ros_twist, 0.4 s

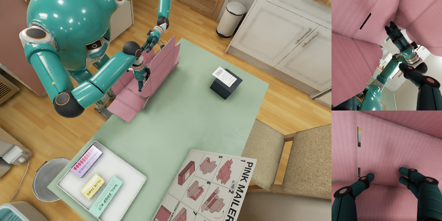R 490 -39 22, 22 11 -97, -32 95 4, 55, tips 0 -37 146, 12 35 147, -12 35 146. L 384 94 81, 14 -98 -11, 59 -1 81, 58, tips 0 36 145, 12 -44 146, -12 -36 146. Base. Camera 764 -424 717, -15 41 -90, 84 53 10

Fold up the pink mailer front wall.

right_twist: {linear: {x: 0.000, y: 0.000, z: 0.000}, angular: {x: 0.00, y: 0.01, z: 0.01}}
right_gripper: {position: 0.056}
right_thumb: {thumb_x: 0.000, thumb_y: 0.000, thumb_z: 0.000}
right_index: {index_x: 0.000, index_y: 0.000, index_z: 0.000}
right_middle: {middle_x: 0.000, middle_y: 0.000, middle_z: 0.000}
left_twist: {linear: {x: 0.089, y: -0.020, z: 0.007}, angular: {x: 0.12, y: 0.59, z: -0.27}}
left_gripper: {position: 0.049}
left_thumb: {thumb_x: 0.000, thumb_y: 0.000, thumb_z: 0.000}
left_index: {index_x: 0.000, index_y: 0.011, index_z: 0.002}
left_middle: {middle_x: 0.000, middle_y: 0.003, middle_z: 0.000}
cmd_vel: {linear: {x: 0.000, y: 0.000}, angular: {z: 0.000}}
